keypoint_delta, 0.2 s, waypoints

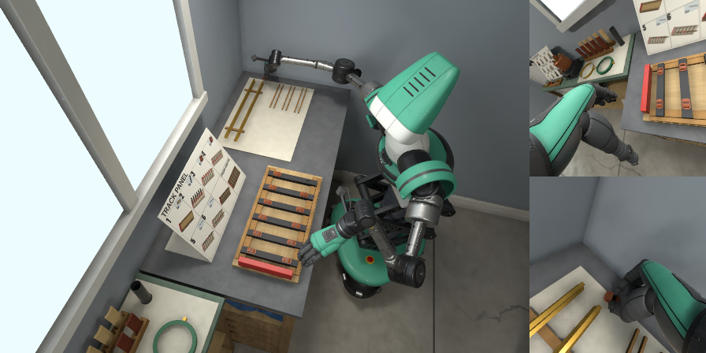R 5 1201 1589, -15 99 2, -2 -2 100, 3, tips 15 33 124, 16 59 125, 6 44 66, -10 41 59, -21 40 53. L 166 1020 481, -1 100 1, 95 1 30, 96, tips 15 12 123, 21 -106 124, 4 -106 125, -13 -107 122, -28 -104 102. Base. Camera 2046, 0 80 60, 100 0 0

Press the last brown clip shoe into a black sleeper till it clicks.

R500497500500501505500501496t501505499i500496499m500500500r500500500l500499501 L500500500 B500500500
